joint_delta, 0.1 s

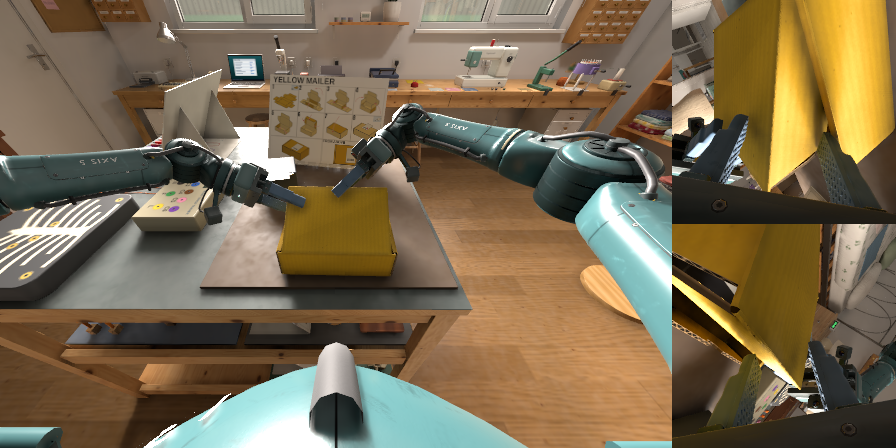R joints 93 18 -98 53 -26 86 139, 517 -6 140, -44 72 -54, -76 2 65, 43. L joints 101 50 -110 95 -26 44 161, 498 92 117, 5 -86 -52, 54 46 -71, 62. Torso joints 255. Base. Head 0 42. Camera 111 0 410, 75 0 -67, 0 -100 0

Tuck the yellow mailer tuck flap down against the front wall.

R485482497462512533509499 L489493495493501502498504 T499 B500500500
